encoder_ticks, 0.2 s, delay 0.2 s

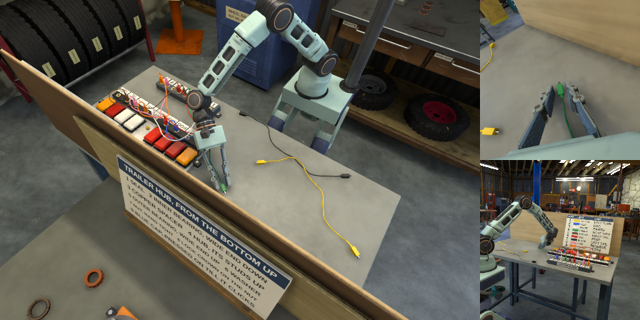R joints 24 41 0 94 67 58 56, 645 -37 26, 45 65 -61, 82 -57 0, 28. Torso joints 249. Base. Camera 1034 275 836, -50 -31 -81, -56 83 3
2320,2520,2045,3112,2810,2704,2680,28,249,0,0,2048

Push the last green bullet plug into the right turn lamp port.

2320,2520,2045,3112,2811,2703,2679,0,249,0,0,2048
